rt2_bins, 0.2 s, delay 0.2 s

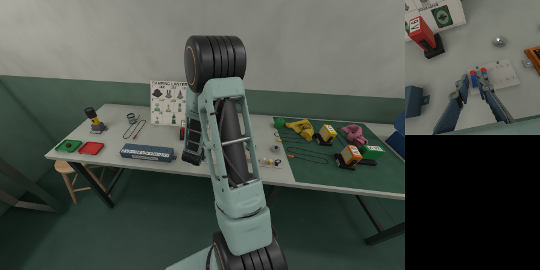R 525 -103 56, 59 -34 -73, -49 -87 1, 21. Base. Camera -2 104 691, 69 -28 -66, -38 -92 0

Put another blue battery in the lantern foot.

0 128 128 128 128 128 128 216 128 128 128
